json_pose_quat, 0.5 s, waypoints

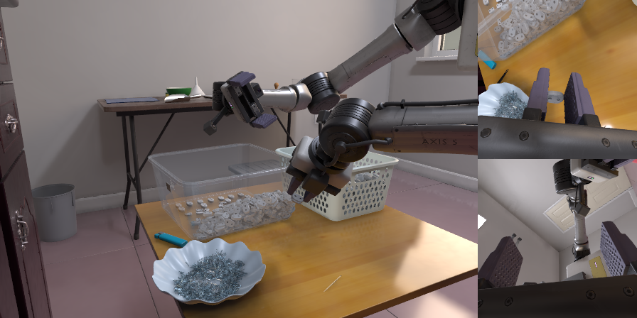R 557 -254 286, 0 100 0, -50 0 -87, 94. L 545 -97 136, 0 -69 -73, -77 46 -44, 21. Camera 906 428 350, -40 -89 -24, -91 41 -2
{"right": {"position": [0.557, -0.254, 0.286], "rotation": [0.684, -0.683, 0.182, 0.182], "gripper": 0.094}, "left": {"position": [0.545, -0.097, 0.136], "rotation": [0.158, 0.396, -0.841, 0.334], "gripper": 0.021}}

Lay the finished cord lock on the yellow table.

{"right": {"position": [0.557, -0.255, 0.286], "rotation": [0.681, -0.685, 0.182, 0.182]}, "left": {"position": [0.554, -0.100, 0.062], "rotation": [0.057, 0.522, -0.846, 0.094], "gripper": 0.012}}
